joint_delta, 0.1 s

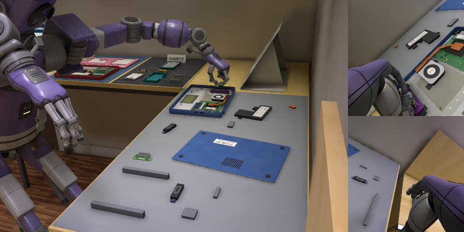R joints 120 58 -57 119 -109 97 -126, 512 -216 221, 0 0 -100, 100 0 0, 96, tips 15 -12 123, 21 106 124, 4 106 125, -13 107 122. L joints 88 95 -68 64 124 -49 -43, 419 665 41, 0 0 -100, -100 -1 0, 2, tips 18 -34 107, 20 -56 109, 6 -45 63, -11 -43 55. Torso joints 313. Base. Camera 1079 -595 514, -54 75 -39, 82 57 -5

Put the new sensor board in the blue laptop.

R501502501502502501501500 L499503500504497501503499t501490494i501510494m500500500r500500500 B503501500
